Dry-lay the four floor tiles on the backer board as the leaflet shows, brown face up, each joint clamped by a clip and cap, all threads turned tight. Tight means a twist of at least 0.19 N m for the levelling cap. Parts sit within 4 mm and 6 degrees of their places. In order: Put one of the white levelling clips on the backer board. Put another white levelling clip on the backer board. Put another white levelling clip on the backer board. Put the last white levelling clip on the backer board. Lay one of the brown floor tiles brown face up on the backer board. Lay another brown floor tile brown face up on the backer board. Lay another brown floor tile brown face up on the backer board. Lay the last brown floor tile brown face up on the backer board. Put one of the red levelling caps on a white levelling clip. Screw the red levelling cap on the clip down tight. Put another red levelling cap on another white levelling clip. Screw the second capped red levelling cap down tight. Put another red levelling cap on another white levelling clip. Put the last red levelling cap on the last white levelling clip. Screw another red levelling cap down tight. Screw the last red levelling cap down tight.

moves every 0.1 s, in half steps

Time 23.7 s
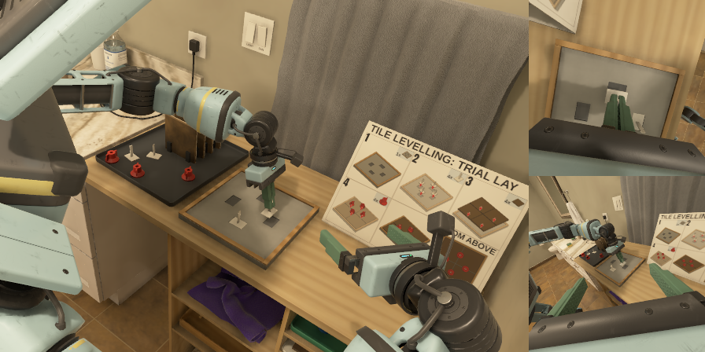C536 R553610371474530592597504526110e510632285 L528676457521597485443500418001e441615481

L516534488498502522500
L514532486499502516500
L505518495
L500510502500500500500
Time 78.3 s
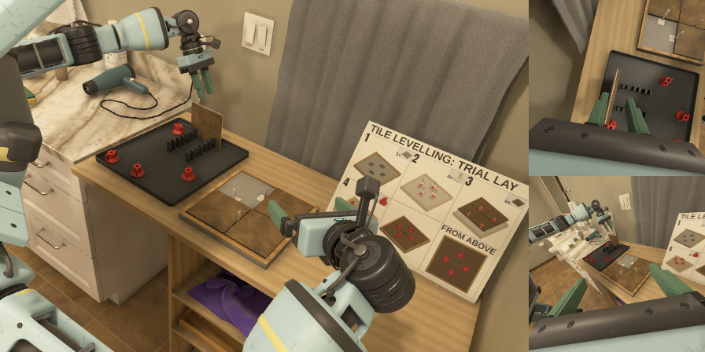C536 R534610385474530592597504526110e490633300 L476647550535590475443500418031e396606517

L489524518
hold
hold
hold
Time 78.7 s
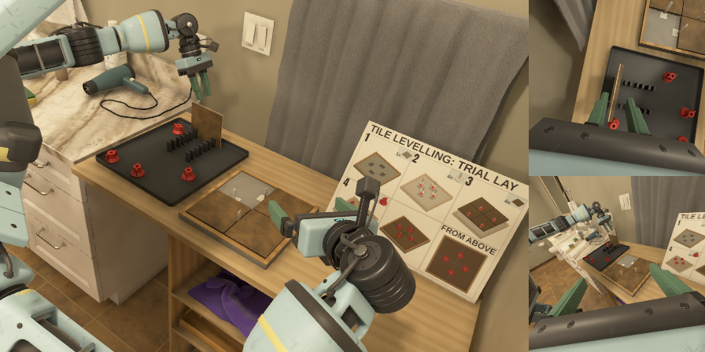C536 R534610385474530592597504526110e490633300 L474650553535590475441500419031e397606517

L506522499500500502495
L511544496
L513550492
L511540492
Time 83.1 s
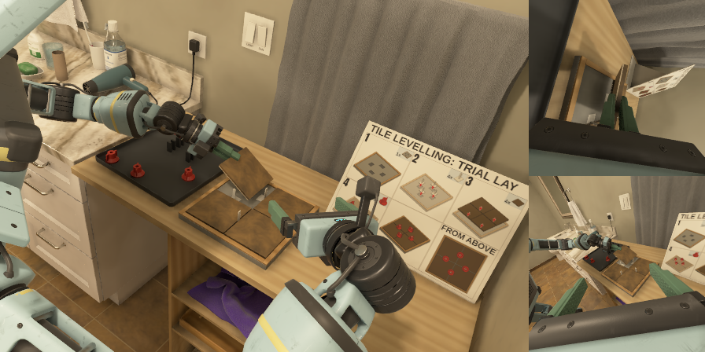C536 R534610385474530592597504526110e490632300 L505667494588546491542414472009e380646510

L499516494
L499510492
L503508492
L505510495
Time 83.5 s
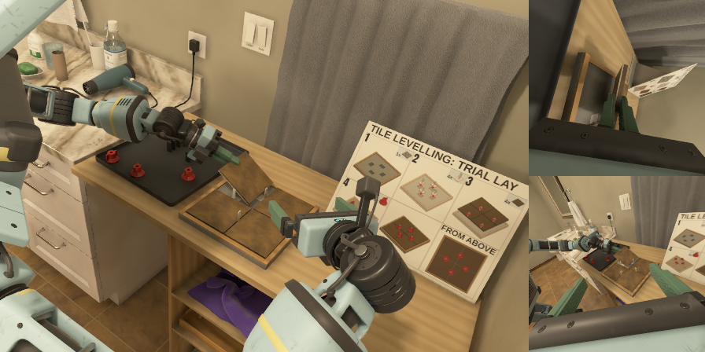C536 R534610385474530592597504526110e490633300 L505670493589545491541413472009e379649509

L507512495
L509510493498500498527
L507510495500500500500
L505502497
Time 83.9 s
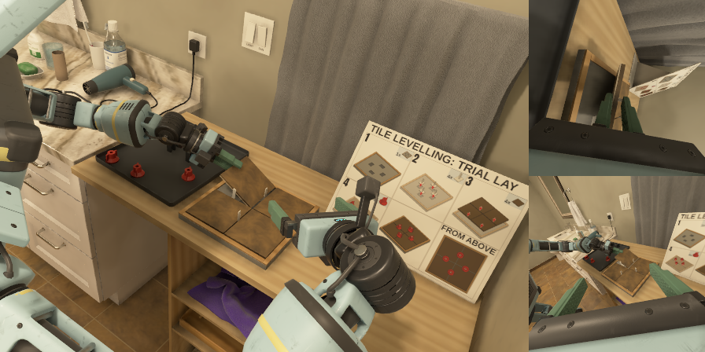C536 R534610385474530592597504526110e490633300 L507673492589544491540413473024e381650507

hold
hold
L498506502505500507500
L495516503512500516500e513486506
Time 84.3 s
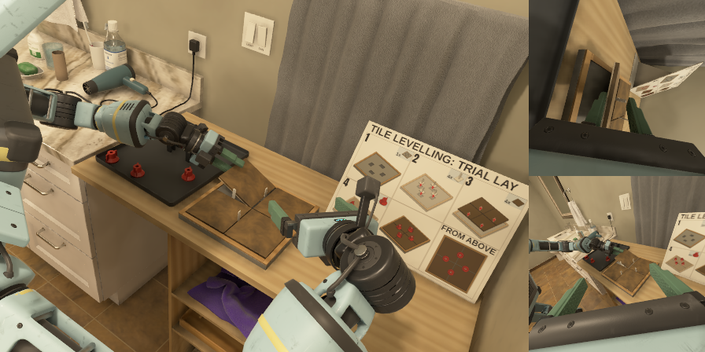C536 R534610385474530592597504526110e490633300 L507673492588546491542414471036e381650507

L493522505515500523500e519480507
L493522507516498525500
L493520505516500523500
L495520503515500521500
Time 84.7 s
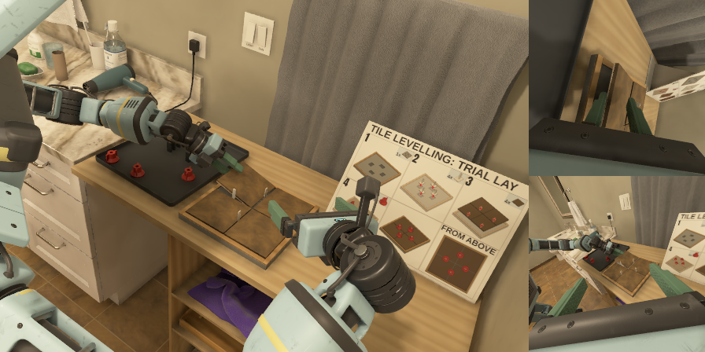C536 R534610385474530592597504526110e490633300 L505678493579561498556427462036e386646508

L493514505515500523500
L487508508516500525500
L484504510518500525500
L489504506518500527500
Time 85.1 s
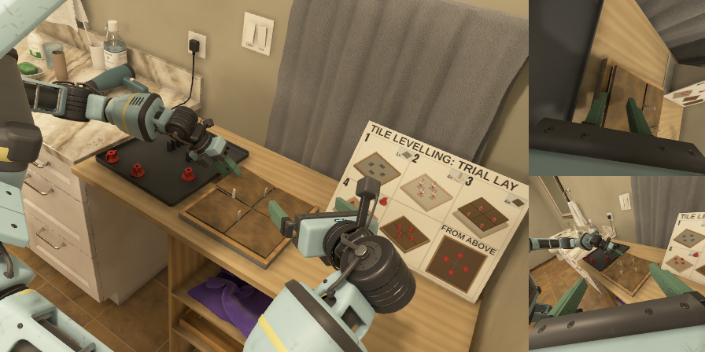C536 R534610385474530592597504526110e490633300 L503681495567574506568443454036e390643508

L498502502513498520500
L505502495
L509502493
L511500494
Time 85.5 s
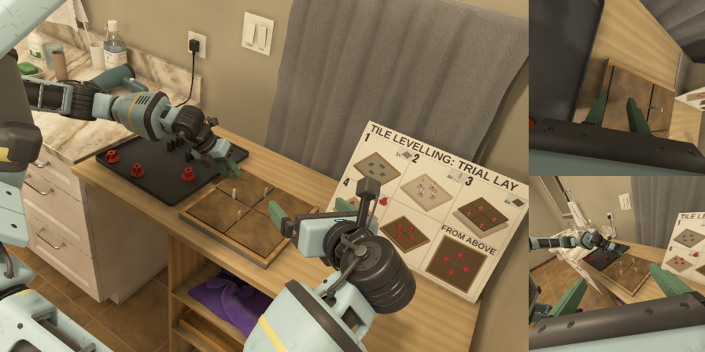C536 R534610385474530592596504526110e490633300 L503681494560579511573452451036e395641507

L509500495
L505500497
L498500500
L493500505
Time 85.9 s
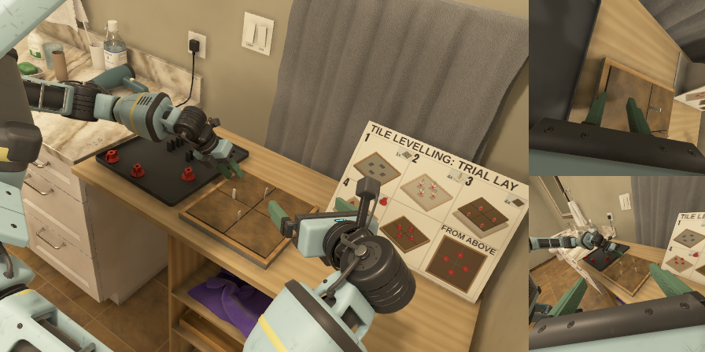C536 R534610385474530592597504526110e490633300 L504681493560579511573452451036e396641506

L493498507
hold
hold
L498498500
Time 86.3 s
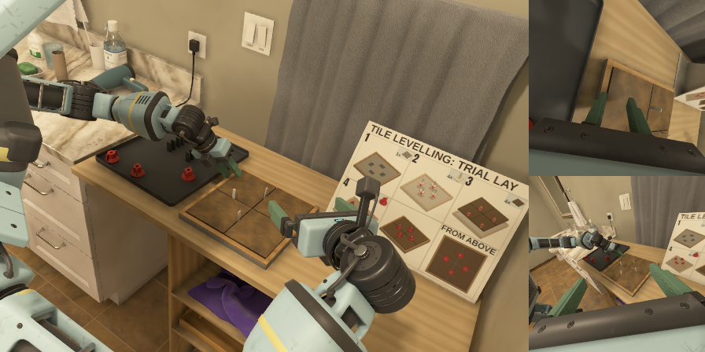C536 R534610385474530592597504526110e490633300 L503681494560579511573452451036e395641507

L484478497
L464458498500500502508e475480526
L427450500497498504500e449474540
L391454500494492509500
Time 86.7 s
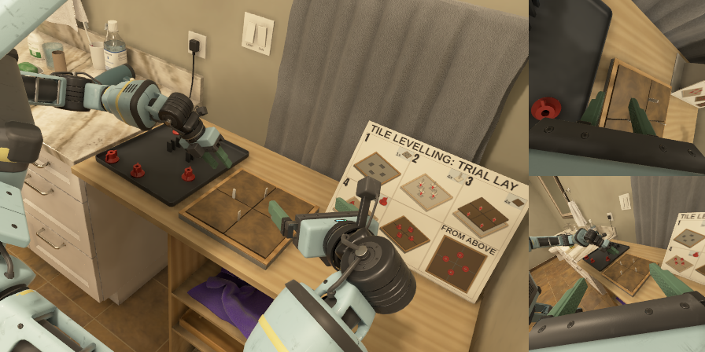C536 R534610385474530592596504526110e490633300 L491672494558581511574453453044e389637512

L370464503490482523500
L362478504484472538500
L358486503478466545500
L353494504478464549500e449472524
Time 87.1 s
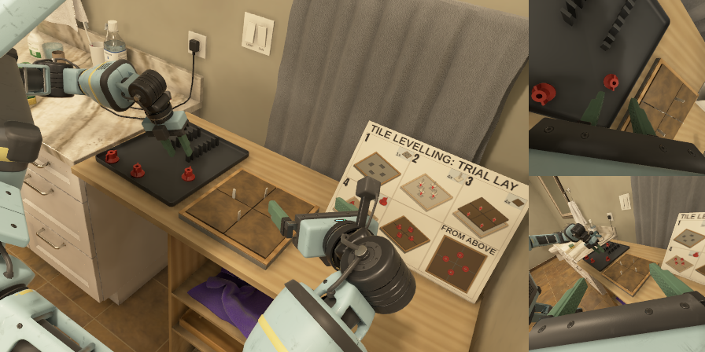C536 R534610385474530592597504526110e490633300 L465667494537592510590467472044e375633519

L353508504478464547500e444476521
L362516504479466543500
L396530501484474534500
L435536499490484523500
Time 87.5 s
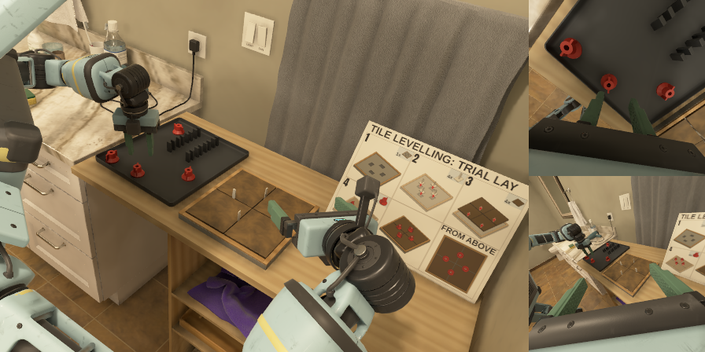C536 R534610385474530592597504526110e490633300 L435672495504600501600496499044e363629522

L470526499494492513500
hold
L500502500
hold
L500500500
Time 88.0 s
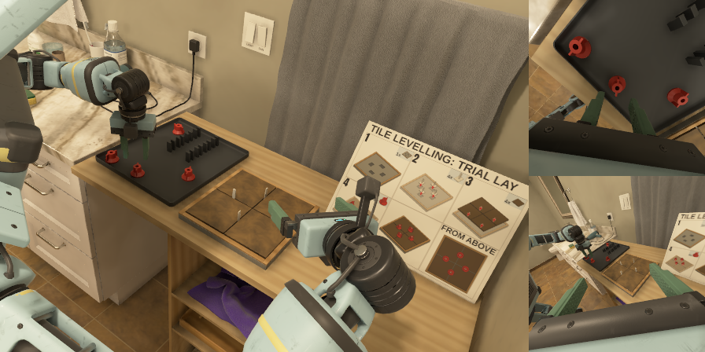C536 R534610385474530592597504526110e490633300 L433674495500600499600500501044e361630522

hold
L500510502502510500497
L501530506502530500500
L499546508500538500500
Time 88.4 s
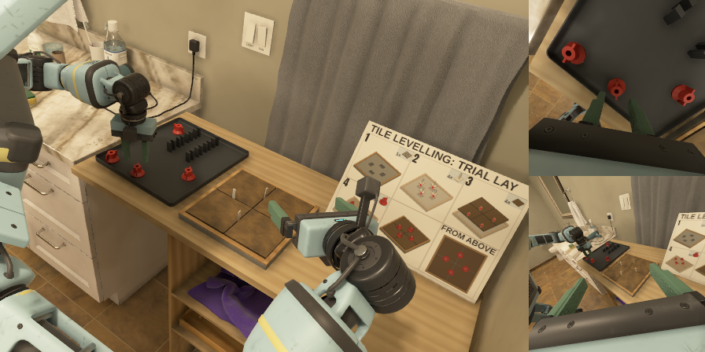C536 R534610385474530592597504526110e490633300 L433678496500600500599500487041e361630522

L499550508500530500500
L499544506500518500500
L500536502
L500522500500500500460
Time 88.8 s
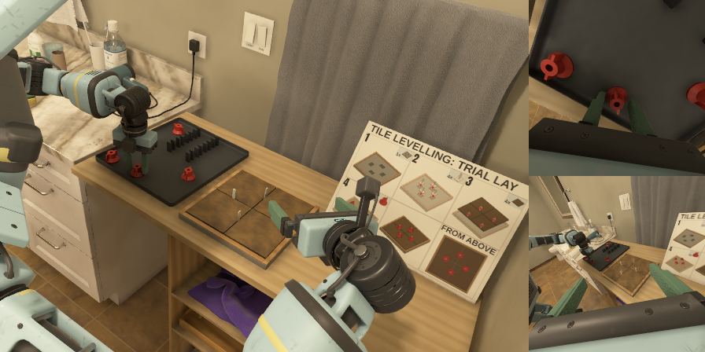C536 R534610385474530592597504526110e490633300 L433687497500600500597500476038e359633521

L500508500
hold
hold
hold
hold
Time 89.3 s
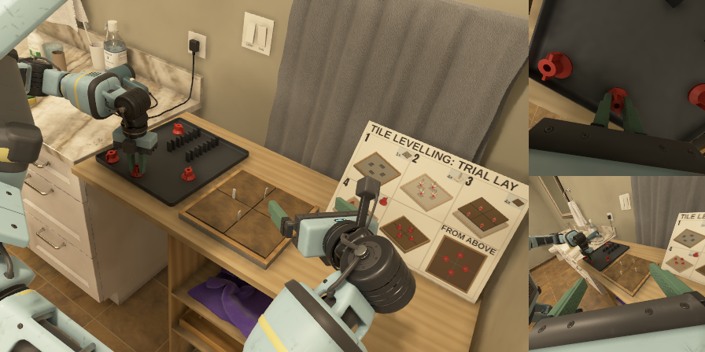C536 R534610385474530592597504526110e490633300 L433688497500600500597500476020e359633521

L513482494
L533464487
L569460475
L602464462500494500500
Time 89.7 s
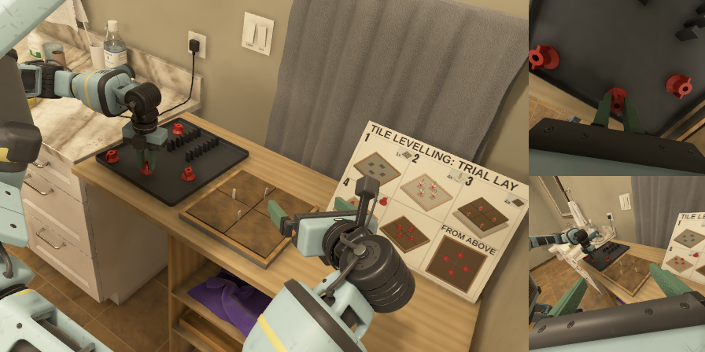C536 R534610385474530592597504526110e490633300 L443681493500600500597500477020e368634520

L617470454500476500500
L619474453500458500500
L619476453502448500500e619478453
L619478455502442498500e614466448
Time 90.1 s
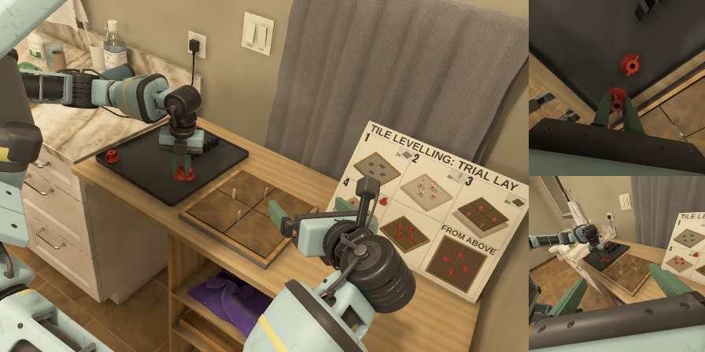C536 R534610385474530592596504526110e490633300 L470675483499600500600501509020e395634510

L623478455500436498500e610472433
L619484455500436498500
L610488459500446498500
L600492462500454498500
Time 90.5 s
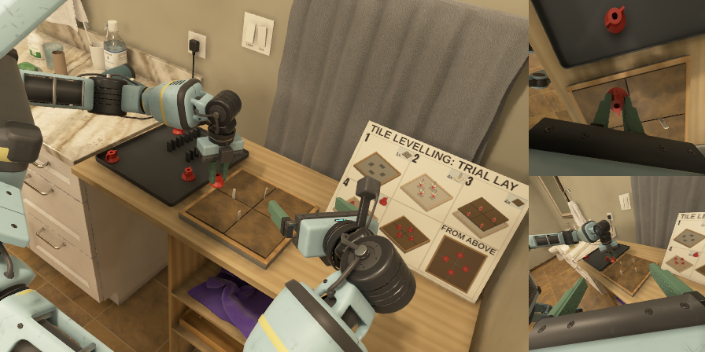C536 R534610385474530592597504526110e490633300 L495672473499600499586501550020e418628494

L586496468500462498500
L571502475503472496500
L549508484502482498500
L521506493500492498500
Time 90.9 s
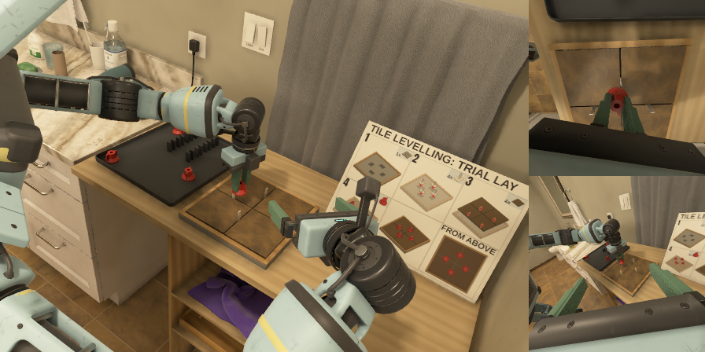C536 R534610385474530592597504526110e490633300 L508672468499600500576501565020e431621477

hold
hold
hold
hold
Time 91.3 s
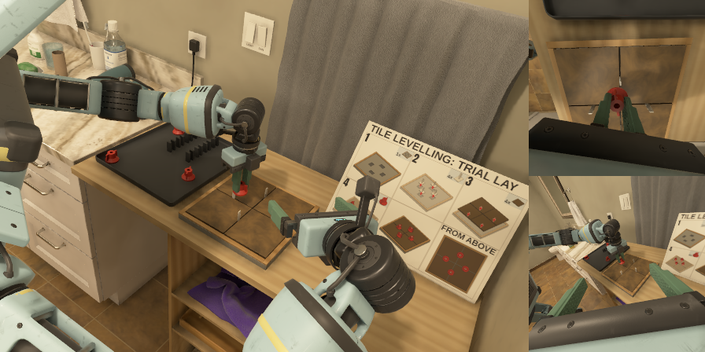C536 R534610385474530592597504526110e490633300 L508672468500600500576500565020e431621477

L492502511
L485504520
L482508523
L485512520
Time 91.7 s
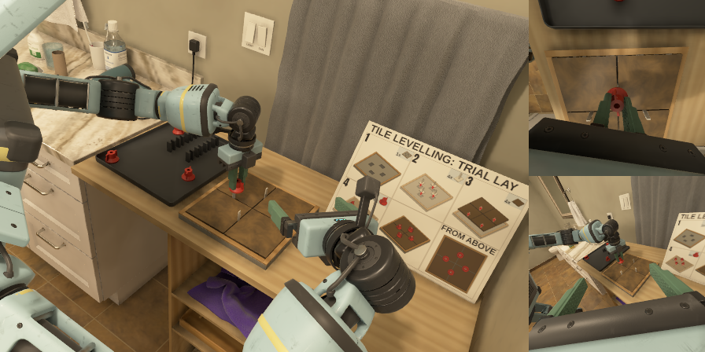C536 R534610385474530592596504526110e490633300 L505673472500600500576500566020e429623481

L492514511
L497512504500498502500
L500510500500480502500
L500506500502462500500
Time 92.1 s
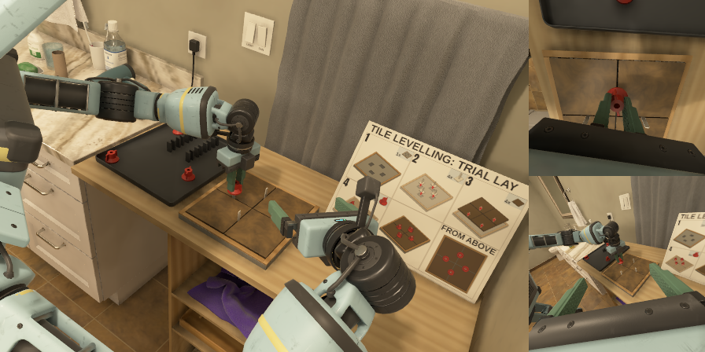C536 R534610385474530592597504526110e490633300 L504676473499600500571501570020e428624481

L500504500502452498500
L502502498500452500500
L500502498500454500500
L500502500500460500500
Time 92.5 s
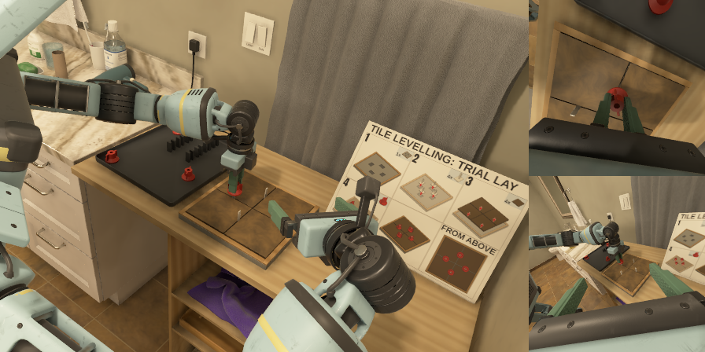C536 R534610385474530592596504526110e490633300 L505676473500600501539500592020e428625481

L500504502500478500500
L500500500500492500500
hold
L500500500
L500502500
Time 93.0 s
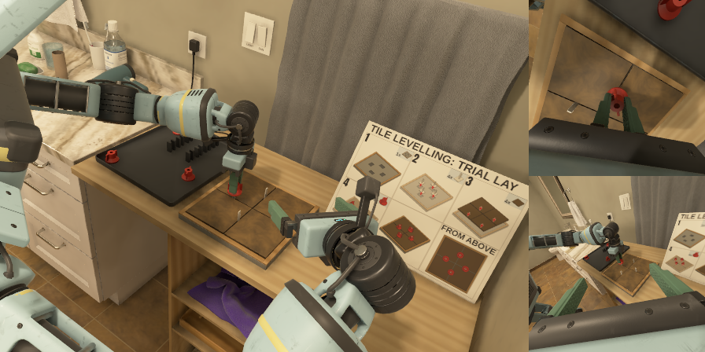C536 R534610385474530592597504526110e490633300 L505676473500600500532500595020e428626481

L500508500
L500514500
L500516500
L500514500
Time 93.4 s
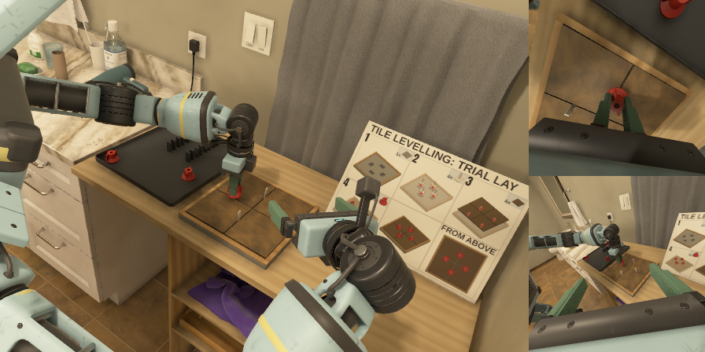C536 R534610385474530592597504526110e490633300 L505679473499600500533500595020e428627480

L500510500
L500506500500508500500
L500504500500548500500
L500504500498592500500
